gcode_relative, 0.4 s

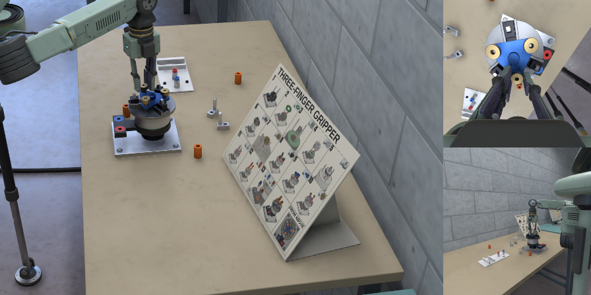R 610 -36 160, 0 0 -100, -81 -58 0, 22. Base. Camera 923 -1683 1139, -5 81 -58, 100 8 3

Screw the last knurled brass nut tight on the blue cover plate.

G91 G1 X-0.3 Y-0.1 Z-0.1 A-0.1 B-0.1 C-49.6 S15.1
